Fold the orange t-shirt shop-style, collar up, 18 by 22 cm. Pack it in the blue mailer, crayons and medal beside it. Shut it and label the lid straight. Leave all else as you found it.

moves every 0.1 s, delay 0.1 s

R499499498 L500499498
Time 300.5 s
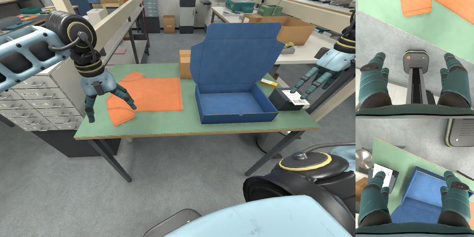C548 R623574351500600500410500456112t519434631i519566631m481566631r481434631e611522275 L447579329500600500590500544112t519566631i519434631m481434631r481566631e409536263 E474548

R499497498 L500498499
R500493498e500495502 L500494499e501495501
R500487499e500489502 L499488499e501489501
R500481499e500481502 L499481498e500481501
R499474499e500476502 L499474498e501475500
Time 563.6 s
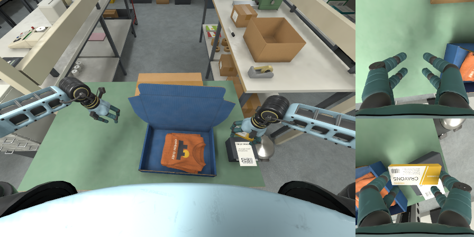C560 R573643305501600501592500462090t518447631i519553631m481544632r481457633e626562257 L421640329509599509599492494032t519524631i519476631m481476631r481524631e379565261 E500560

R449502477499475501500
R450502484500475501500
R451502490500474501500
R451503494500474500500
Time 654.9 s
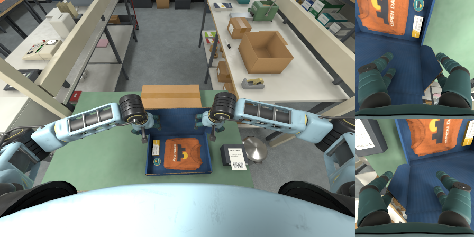C560 R536639318499598520401496514084t518449631i519550631m481551631r481450631e607581279 L468639316500598520402504479085t519550631i519449631m481449631r481550631e398589274 E500560

R487499495r500507501e489515501 L514499496e513513502
R486500496e488514501 L514499497e514512502
R486499497e487513502 L514499498r500492501e514511503
R486499498r500508500e487512503 L514500499e514509504
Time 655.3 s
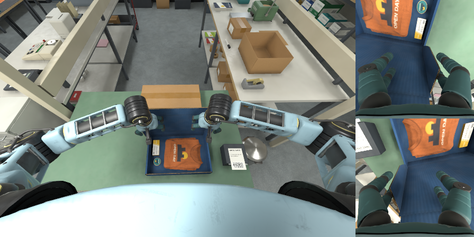C560 R532639317499598520401496514084t518449631i519550631m481551631r481450631e604585279 L472639315500598520402504479085t519550631i519449631m481449631r481550631e402593274 E500560

R486499499e487511504 L513500500r500492500e514508505
R486499501 L513499501
R487499502 L513499502
R488499503 L512499503
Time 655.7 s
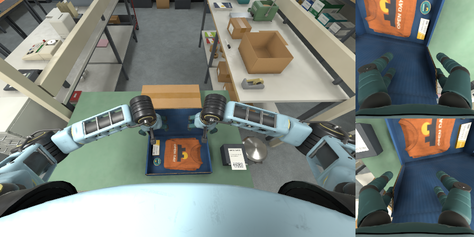C560 R527639317499598520401496514084t518449631i519550631m481551631r481449631e599589281 L476639315500598520402504479085t519550631i519449631m481449631r481552631e407596276 E500560

R489499503 L511499504
R490499503 L510499503r500490501
R492499503 L507499503
R494499502 L506499503r500491501
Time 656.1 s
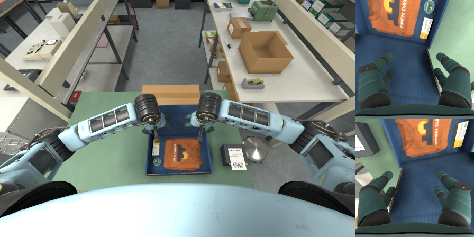C560 R524639318499598520401497514084t518449631i519550631m481551631r481449631e596590283 L479639317499598520402504479085t519550631i519449631m481449631r481551631e410597278 E500560

R496499501
R498500500r500507501
hold
Lr500493501
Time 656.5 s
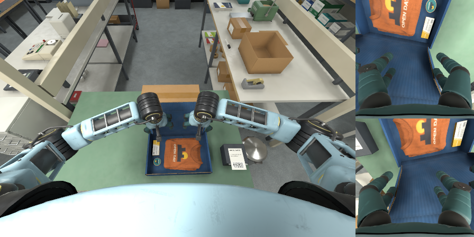C560 R523638319499598520401497514084t518449631i519550631m481551631r481451631e595590283 L480638317500598520402504479085t519550631i519449631m481449631r481549631e411597278 E500560

Rr500506501 Lr500494501
hold
R500499500r500505501
R504498503500498500500 L496499502500501500500r500495500
R508497506499497500500 L491497505500502501500
R511497504499497500500r500504500 L488497503500503501500r500496500
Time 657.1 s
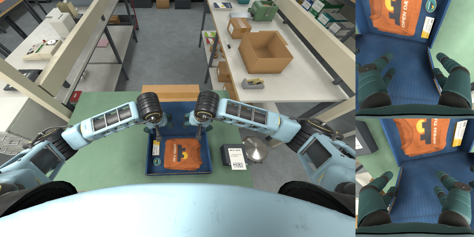C560 R524638320499598520401497513084t518449631i519550631m481551631r481452632e596590283 L479638318500598520402504480085t519550631i519449631m481449631r481548631e410597278 E500560

R513498500500497500500 L487498499499503501500
R514499496500496500500r500503500 L486499495500504501500r500498500
R514500495500495499500r500502500 L486500494500505501500
R514500495500494499500r500501500 L486500494500506501500r500499500
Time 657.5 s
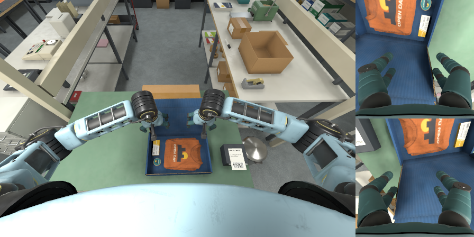C560 R528638320499598519400497509084t518449631i519550631m481551631r481452631e600588281 L475638318499598520401503484085t519550631i519449631m481449631r481548631e406595276 E500560

R514500496500494499500 L486500495500506501500r500499500
R514500497500494499500r500500501 L486500496500506501500r500500501
R513500498500494498500r500499500 L487500497500506502500r500500501
R509500499 L491500498r500501500
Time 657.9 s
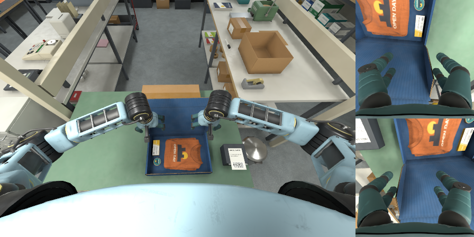C560 R533638319498598519400498502084t518449631i519550631m481551631r481451632e604586279 L470638317500598520400501491085t519550631i519449631m481449631r481549632e402593274 E500560

L495500499
R502500499500499500500
Rr500501500
Rr500501500
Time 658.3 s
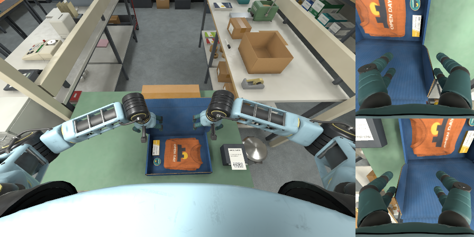C560 R534638319499598519400499500084t518449631i519550631m481551631r481450631e605586278 L469638317499598520400500493085t519550631i519449631m481449631r481550631e401593274 E500560

R500500499r500501500
R501499499500499500500r500500499 L500499498500501500500
R505497498499495499500r500500499 L496496498499506500500
R509494497498490498500r500501500 L492494497497511500500
R512494497497486498500r500500501 L488494496497514500500
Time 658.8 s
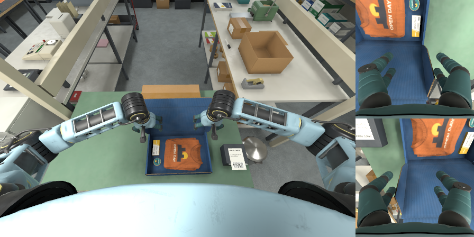C560 R535637319499598518400499496084t518449631i519550631m481551631r481449630e606585278 L468637316500598518400500498085t519550631i519449631m481449631r481550631e400591274 E500560

R513495497497483499500 L487495496497516500500
R513497498498482500500 L487497497497517499500
R512499499498482501500 L487499498497518499500r500501500
R512500500498481502500 L488500499498519498500r500501500
